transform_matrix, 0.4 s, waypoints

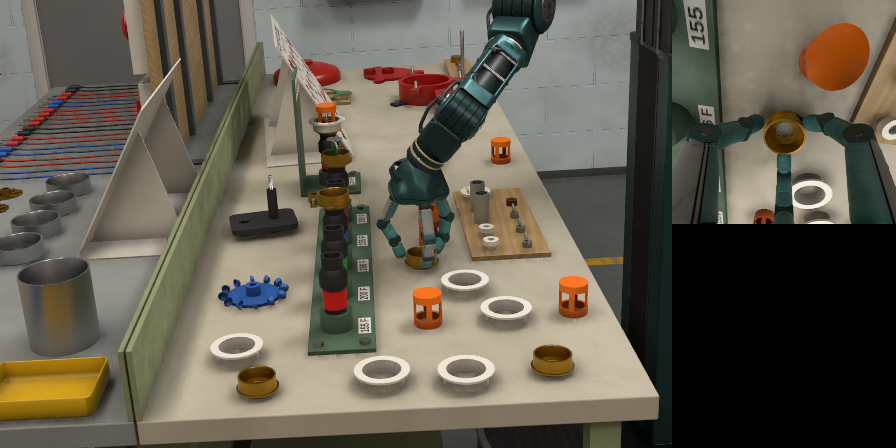R 400 316 24, 0 0 -100, -92 39 0, 52, tips 0 -35 152, 29 17 151, -29 17 151. Base. Camera 548 1869 668, -1 -94 -35, -100 3 -7
matrix: -0.391 -0.921 0.000 0.400 -0.921 0.391 -0.001 0.316 0.001 -0.001 -1.000 0.024; gripper: 0.052; thumb: 0.000 -0.035 0.152; index: 0.029 0.017 0.151; middle: -0.029 0.017 0.151
base: 0.000 0.000 0.000

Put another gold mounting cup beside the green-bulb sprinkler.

matrix: -0.391 -0.921 0.002 0.400 -0.921 0.391 0.001 0.316 -0.001 -0.002 -1.000 0.022; gripper: 0.055; thumb: 0.000 -0.034 0.152; index: 0.030 0.017 0.152; middle: -0.030 0.017 0.152
